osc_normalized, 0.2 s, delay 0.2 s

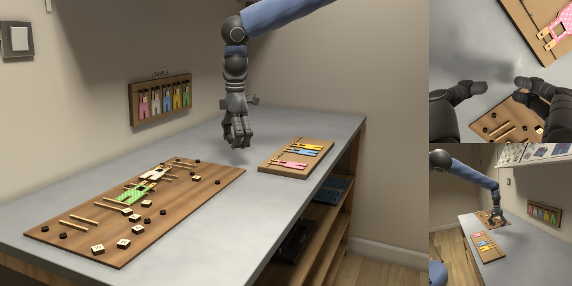R 859 -473 57, -2 1 -100, -77 64 2, 46, tips 0 -35 159, 15 34 160, -15 33 160. Base. Camera 283 590 418, 50 -82 -28, -85 -52 1

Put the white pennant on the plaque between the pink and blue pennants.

[0.168, 0.299, 0.002, -0.004, -0.002, 0.309, 0.40, 0.000, 0.000, 0.000, 0.000, 0.000, 0.000, 0.000, 0.000, 0.000, 0.000, 0.000, 0.000]
